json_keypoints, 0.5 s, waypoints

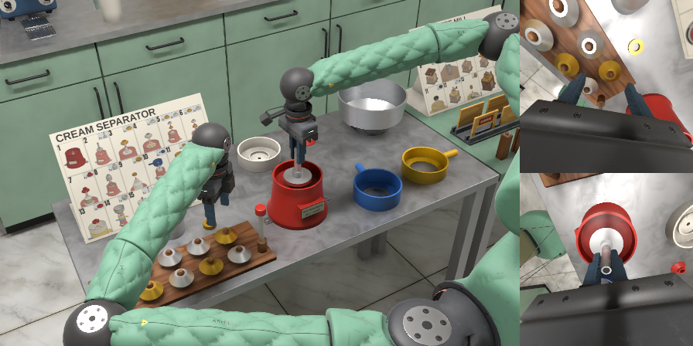R 713 97 183, 0 0 -100, 100 5 0, 17. L 691 341 120, 0 0 -100, 66 -76 0, 71. Base. Camera -320 736 1046, 71 -36 -60, -48 -88 -3
{"right": {"points": [713.3, 96.7, 303.2, 694.1, 95.9, 183.3, 731.5, 97.7, 183.1]}, "left": {"points": [691.1, 340.7, 240.0, 720.9, 306.6, 119.8, 661.3, 375.4, 120.1]}, "base": [0.0, 0.0, 0.000]}

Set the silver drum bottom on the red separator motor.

{"right": {"points": [713.3, 96.5, 299.4, 682.4, 94.8, 179.6, 742.8, 97.7, 179.3]}, "left": {"points": [690.9, 340.7, 240.1, 720.7, 306.7, 120.0, 661.1, 375.4, 120.2]}}
